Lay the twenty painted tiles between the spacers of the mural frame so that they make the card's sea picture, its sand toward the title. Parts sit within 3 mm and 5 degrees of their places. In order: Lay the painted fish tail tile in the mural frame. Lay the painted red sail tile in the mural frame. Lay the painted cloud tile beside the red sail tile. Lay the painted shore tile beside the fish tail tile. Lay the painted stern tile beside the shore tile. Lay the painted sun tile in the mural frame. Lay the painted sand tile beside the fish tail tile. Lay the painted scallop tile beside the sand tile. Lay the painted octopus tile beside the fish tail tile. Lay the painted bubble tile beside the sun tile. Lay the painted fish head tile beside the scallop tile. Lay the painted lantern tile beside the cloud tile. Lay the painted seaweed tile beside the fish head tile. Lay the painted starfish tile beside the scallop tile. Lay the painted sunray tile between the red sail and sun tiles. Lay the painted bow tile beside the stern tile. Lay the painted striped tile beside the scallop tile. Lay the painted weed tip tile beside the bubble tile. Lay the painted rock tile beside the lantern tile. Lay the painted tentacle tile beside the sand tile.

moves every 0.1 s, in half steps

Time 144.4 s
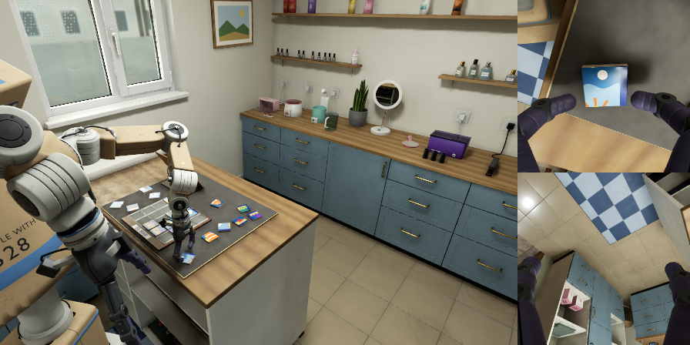C529 R452610335528596506479500598126t500426646i500574647e395551294 L433703461499600500524500597052t500534633i500466634e422608505

L496530502
L498526500
L498518498
L498512498t500495497i500505497
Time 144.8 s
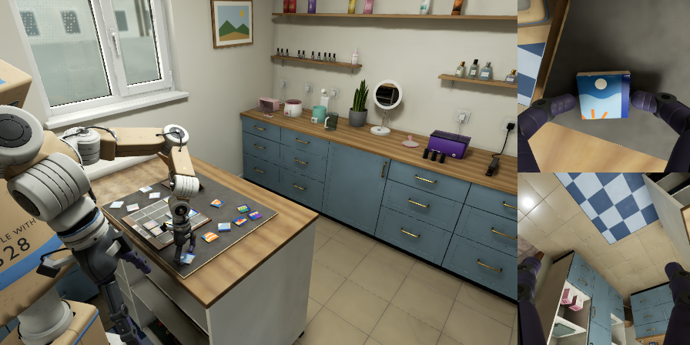C529 R452610335528596506479500598126t500426646i500574647e395551294 L433708461499600500524500597052t500534633i500466634e422611505

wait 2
Lt500500501i500504499
Lt500500501
L498498500t500499500i500504499
L498494500t500498499
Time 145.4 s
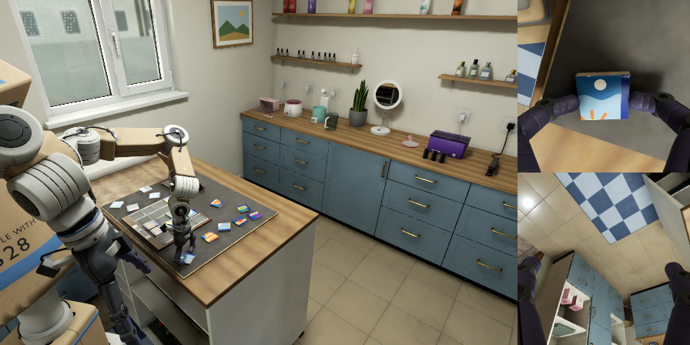C529 R452610335528596506479500598126t500426646i500574647e395551294 L433708461500600500524500597045t500532632i500470631e422611505

L498488498t500496497i500505498
L496480500500498498500i500505498
L491474513500494498500t500494497i500508497
L480472529500488500500i500509497
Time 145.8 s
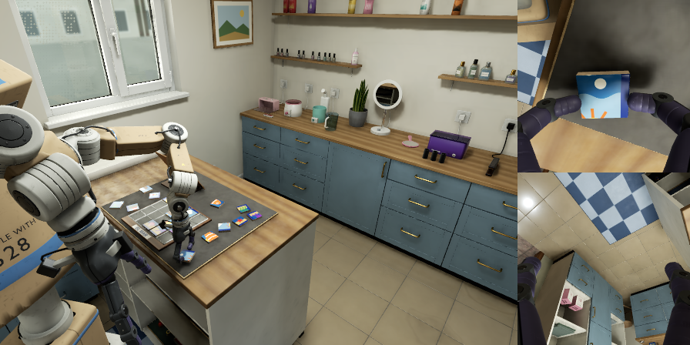C529 R452610335528596506479500598126t500426646i500574647e395551294 L433704462501600500522500598043t500530630i500471631e420609507

L462476561500478502500t500493498i500510496
L445480588500468500500i500511496
L440484596500464500500t500492498i500512496
L438488598500462500500
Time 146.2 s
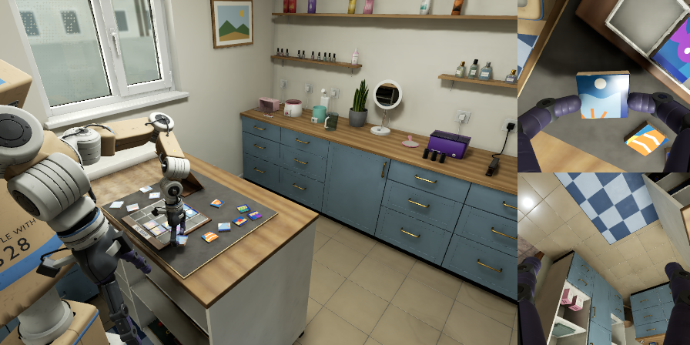C529 R452610335528596506479500598126t500426646i500574647e395551294 L423699479500600500501500600043t500530631i500471631e403603521

L438494598500462500500t500491497i500514495
L438498598500462500500
L440502600500462500500t500490496i500516494
L438502600500462502500e391472513
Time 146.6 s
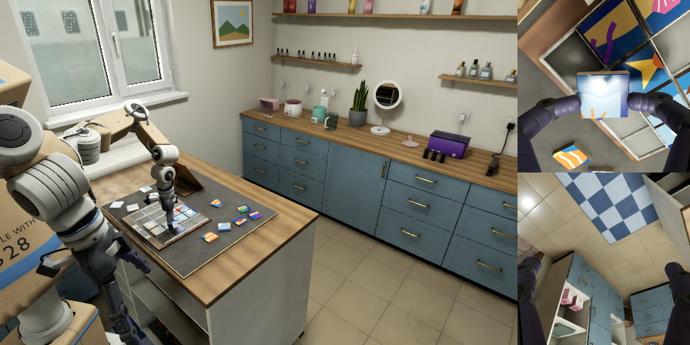C529 R452610335528596506479500598126t500426646i500574647e395551293 L410698501500600500473500596042t500530631i500471631e377596529

L438502602502462500500t500489496i500517493e398478502
L440502598502464500500t500488495i500518492e410480496
L438502598500464500500e425480491
L440502596500462500500t500487494i500520491
